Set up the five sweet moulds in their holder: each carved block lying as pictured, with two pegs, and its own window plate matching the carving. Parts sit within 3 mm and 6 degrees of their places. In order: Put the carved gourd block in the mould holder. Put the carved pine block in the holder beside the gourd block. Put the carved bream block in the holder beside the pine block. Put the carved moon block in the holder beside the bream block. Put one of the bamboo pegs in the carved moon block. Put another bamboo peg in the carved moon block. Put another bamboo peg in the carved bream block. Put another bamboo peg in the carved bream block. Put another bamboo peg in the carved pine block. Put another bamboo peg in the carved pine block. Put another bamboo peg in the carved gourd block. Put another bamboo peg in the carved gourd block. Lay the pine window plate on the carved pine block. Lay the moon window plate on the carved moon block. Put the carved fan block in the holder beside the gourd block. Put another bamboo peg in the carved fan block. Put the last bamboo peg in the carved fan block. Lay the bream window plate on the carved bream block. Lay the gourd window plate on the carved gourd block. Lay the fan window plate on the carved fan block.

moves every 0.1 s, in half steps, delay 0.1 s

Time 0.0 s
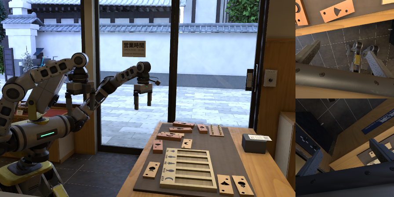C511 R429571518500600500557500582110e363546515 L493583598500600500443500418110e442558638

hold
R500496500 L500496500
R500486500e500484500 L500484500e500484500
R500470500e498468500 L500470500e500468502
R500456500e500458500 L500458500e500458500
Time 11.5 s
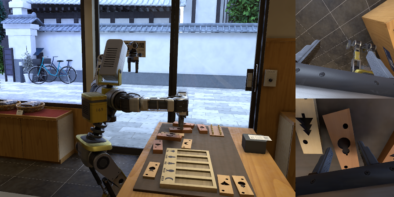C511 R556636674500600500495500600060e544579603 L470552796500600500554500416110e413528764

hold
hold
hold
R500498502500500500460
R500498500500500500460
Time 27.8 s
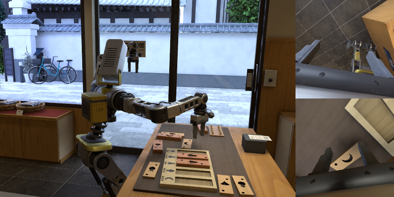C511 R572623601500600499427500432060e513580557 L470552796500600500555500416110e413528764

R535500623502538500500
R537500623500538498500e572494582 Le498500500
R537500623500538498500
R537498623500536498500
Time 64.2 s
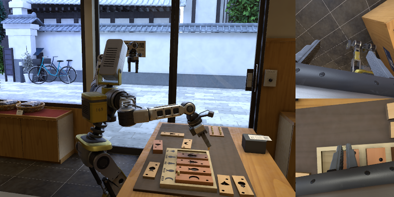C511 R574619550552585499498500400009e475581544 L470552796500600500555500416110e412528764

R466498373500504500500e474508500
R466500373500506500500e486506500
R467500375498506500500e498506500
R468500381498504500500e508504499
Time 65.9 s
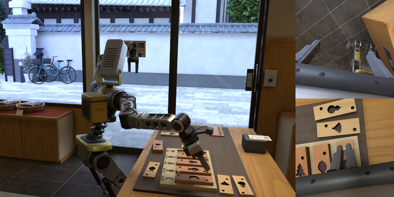C511 R559621494552585495492500400009e478584544 L470552796500600500555500416110e413528764

R500524498
R498524500
R498524500
R500522500
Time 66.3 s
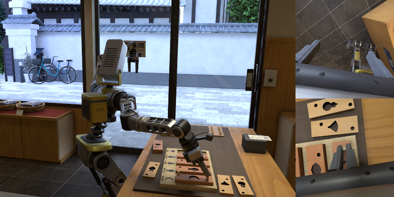C511 R560627493552585495492499400009e478586544 L470552796500600500555500416110e413528764

R500514500
hold
hold
hold
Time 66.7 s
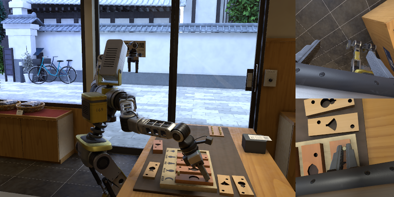C511 R559630492552585495492499400009e478587544 L470552796500600500555500416110e413528764

R500500500500500502511
hold
R500500500500500500500
hold
R500496500
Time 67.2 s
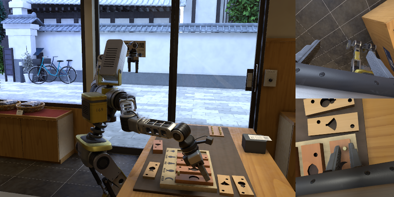C511 R559630492552585495492499400020e478587544 L470552796500600500555500416110e413528764

R502480500
R505462509500498500500
R515460545500492498500e484492497
R529470586501488496500e470502497
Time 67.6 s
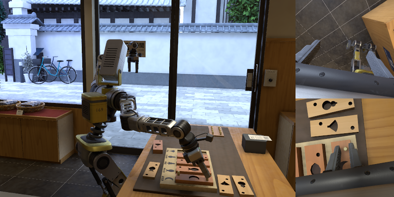C511 R560626493552585495492499400020e478585544 L470552796500600500555500416110e413528764

R539484612501484496500e474506498
R543496622501480496506e484508499
R544500627501480496500
R544500629503480494500
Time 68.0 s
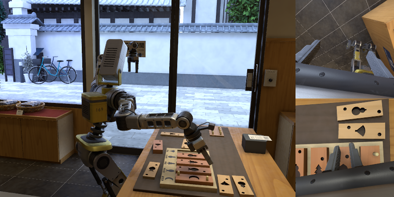C511 R567622515554584501504499400026e473586544 L470552796500600500555500416110e413528764

R544500631503480494500
R546500629501478496500e522502502
R546500629501478496500e536500502
R544500629503480496500e538500504
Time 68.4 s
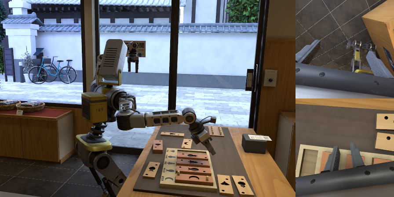C511 R577622543556582510518499402026e475586544 L470552796500600500554500416110e413528764

R542500626503480496500e548496506
R544498627503480494500e557494509
R542502626503480494500
R544498629503480494500
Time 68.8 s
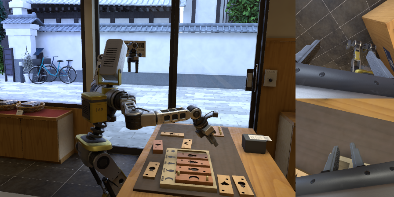C511 R586622567557580518531499405026e485585545 L469552796500600500555500416110e412528764

R542500628503480496500
R542498628503480496500
R542498626503480496500
R542500626503480494500
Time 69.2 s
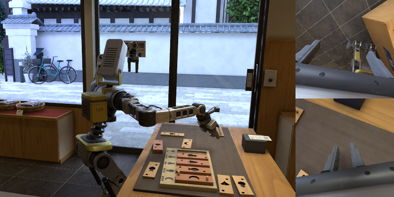C511 R596622598556578529547500412026e501582550 L470552796500600500555500416110e412528764

R542500628503480494500
R542500628503480496500
R542498626503480496500
R542498626505480497500
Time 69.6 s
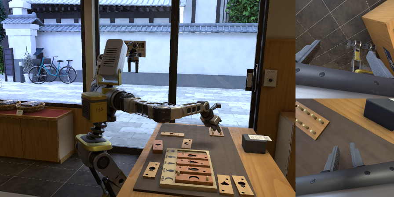C511 R606622626553576539559500420026e519581561 L470552796500600500555500416110e412528764

R540500626505480497500e570492582 Le500502500
R540500626503480494500e565490589
R542496626503480494500
R540498626505480497500
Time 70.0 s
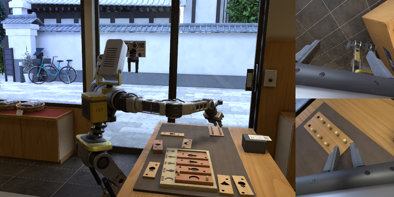C511 R615622653548573548571500429026e534579579 L470552796500600500555500416110e412528764

R540502626505482497500
R540508618505482497500
R527530583503488496500
R515550543500494498500
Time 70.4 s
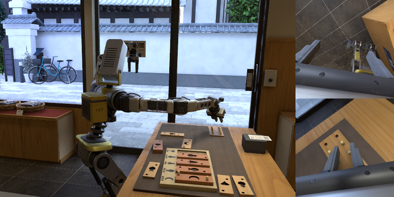C511 R624622680542571557580501440026e544582604 L470552796500600500555500416110e413528764

R508552513
R504542503
R502532498
R500524498
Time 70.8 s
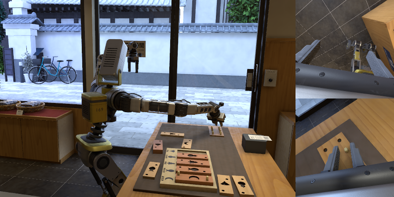C511 R626632686541570558582500443026e545587612 L470552796500600500554500416110e413528764

R500514500
R500506500
R500500500
hold
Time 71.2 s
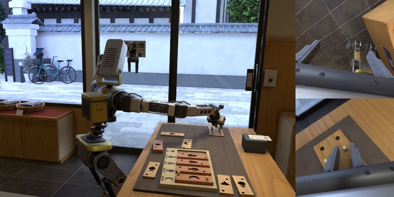C511 R626636686541570558582500443026e545589612 L470552796500600500555500416110e413528764

R500500500500500500474
R500500500
hold
hold
R500496500
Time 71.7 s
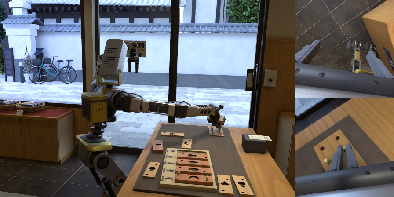C511 R626636686541570558582500443008e545589612 L470552796500600500555500416110e413528764

R500480500
R499458496
R491432482
R481418465
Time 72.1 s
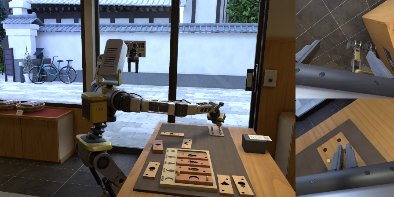C511 R625630685541570558582500443008e545587611 L470552796500600500555500416110e413528764

R464438431
R447470402
R439492387
R438500385
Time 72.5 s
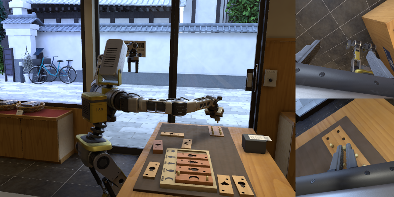C511 R616619669541570558582500442008e541581593 L470552796500600500554500416110e413528764

R437502387
R437502387
R438502385
R438502385
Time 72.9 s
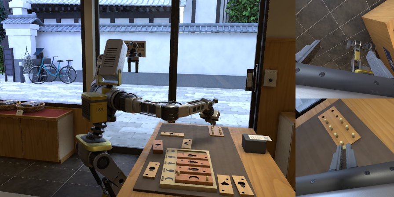C511 R605618648541570558582500442008e527581569 L470552796500600500555500416110e413528764

R438502385
R438502385e405502438
R440500385e403508448 Le504504501
R440500385e403508458
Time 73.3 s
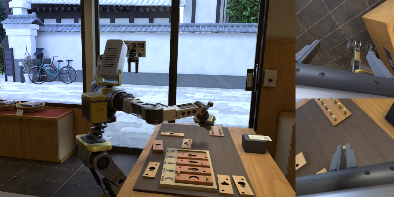C511 R591619623541570558582500442008e507581553 L469552796500600500555500416110e413529764

R440500385e402508466
R438502385e409512475
R437502387e412514482
R440502385e421516489 Le500498498
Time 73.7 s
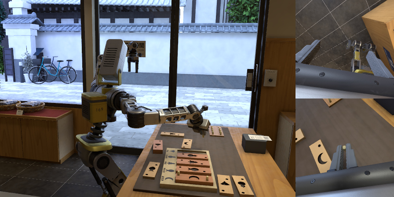C511 R576619595541570558582500443008e486583546 L470552796500600500555500416110e413528765

R440498385e432514495
R440498385e439510498
R440500385e447514502
R439500387
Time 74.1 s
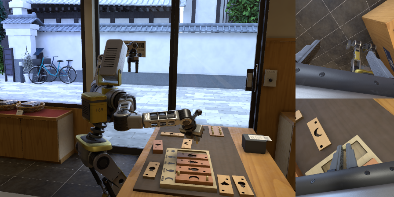C511 R562619571541570558582500443008e470586544 L469553796500600500555500416110e413528764

R439502387
R439502387
R441500387
R441500387
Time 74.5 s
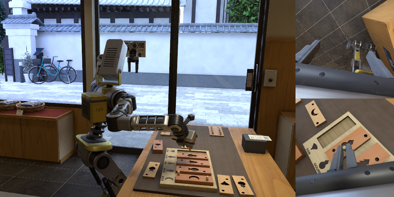C511 R549619546541570559582500443008e462587545 L470552796500600500555500416110e413528764

R444502394
R451506405
R468516436
R485526467
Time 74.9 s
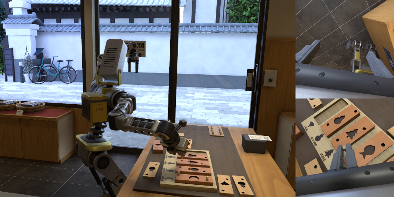C511 R538619527541570559582500443008e464585544 L470552796500600500555500416110e412528764

R496520487
hold
hold
hold
R500500500
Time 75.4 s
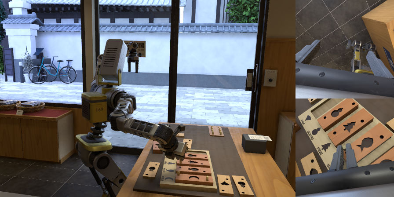C511 R536623522541570558582500443008e466586544 L470552796500600500555500416110e413528764

hold
R500508498
R498516498
R500522500
R500524500
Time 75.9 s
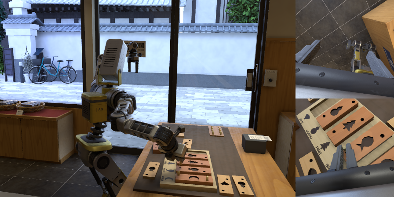C511 R536624522541570558582500443008e466587544 L470552796500600500555500416110e413528764

R500524500
R500524500
R500516500
hold
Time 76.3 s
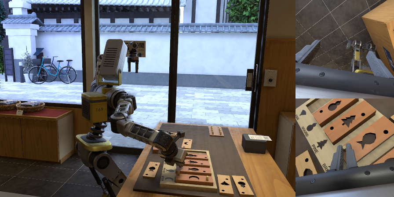C511 R536630522541570558582500443008e466589545 L470552796500600500555500416110e413528764

hold
R500500500500498500511
hold
hold
hold
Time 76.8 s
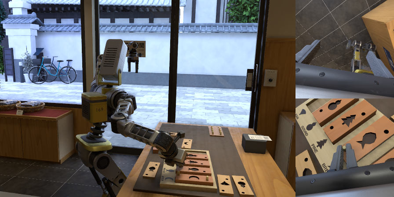C511 R536630522540570559582500443009e467589545 L470552796500600500555500416110e413528764

hold
hold
R500490500
R500470500e498492500
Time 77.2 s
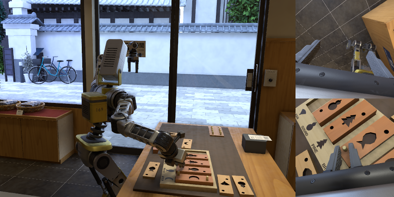C511 R536630522540570559582500443020e467589545 L470552796500600500555500416110e413528764

R511460522500502502500e486490500
R529464561498504502500e465498502
R544476594496504501500
R551488610496506501500
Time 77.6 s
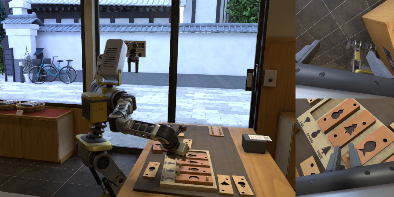C511 R539623528540571558582500442020e463588545 L470552796500600500555500416110e413528764

R554498618497506504506
R554502620497506504500
R556502620498504502500
R556500620498504502500e525492496
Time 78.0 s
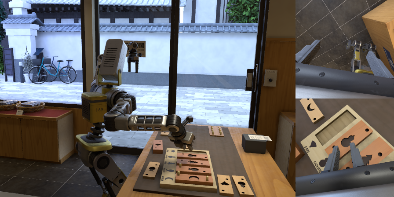C511 R550622552541574553579500439026e459587545 L470552796500600500555500416110e413528764

R556500618497506504500e543490495
R556500618495506503500
R556500620496506501500
R554500620498506502500
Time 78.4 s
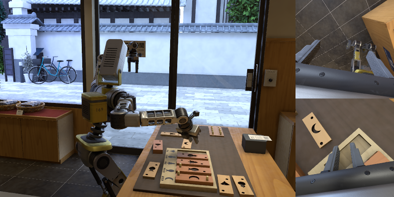C511 R562622578541576550577500436026e468583544 L470552796500600500555500416110e413528764

R554500618497506504500e588484506
R554500618497504504500e601490516
R556500618497506504500e607494525
R554502618497506504500e610500536
